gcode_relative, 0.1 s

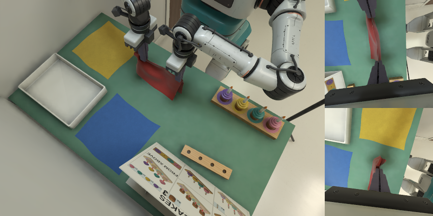R 416 -81 906, 1 0 -100, -99 -10 -1, 2. L 400 87 906, 0 0 -100, -99 -10 0, 2. Base. Camera 749 289 1590, -28 -23 -93, -64 77 0

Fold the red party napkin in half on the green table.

T1 G91 G1 X-1.0 Y0.0 Z-1.0 A0.0 B0.0 C0.0 S0.0
T2 G91 G1 X-1.0 Y-1.0 Z-1.0 A0.0 B0.0 C0.0 S0.0
